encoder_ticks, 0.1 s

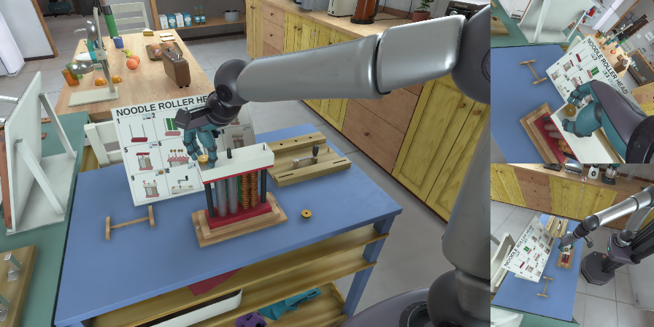R joints -18 17 16 90 -13 37 13, 532 280 242, -1 -1 -100, 90 43 -2, 37, tips 15 21 124, 24 72 125, 6 73 125, -10 39 65, -22 39 59. Torso joints 606. Base. Camera -16 361 645, 75 -25 -61, -34 -94 -3
1847,2247,2225,3076,1896,2473,2200,37,15,21,124,24,72,125,6,73,125,-10,39,65,-22,39,59,606,0,0,2048

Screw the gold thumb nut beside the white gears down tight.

2052,2297,2408,3037,2114,2510,1720,37,15,20,124,24,72,125,6,73,125,-10,40,66,-21,39,59,606,0,0,2048
